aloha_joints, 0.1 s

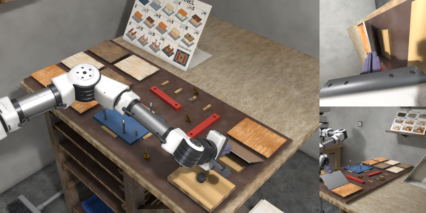R joints 25 95 106 83 -37 -76 -9, 654 -604 970, 77 -34 -54, -49 22 -84, 2. Torso joints 683. Base. Camera -219 -718 1837, 72 28 -63, 36 -93 0
[0.444, 1.650, 1.851, 1.451, -0.653, -1.333, -0.162, 0.02, 0.683, 0.000, 0.000, 0.000]

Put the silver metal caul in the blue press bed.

[0.368, 1.704, 1.814, 1.561, -0.678, -1.375, -0.155, 0.00, 0.684, 0.000, 0.000, 0.000]
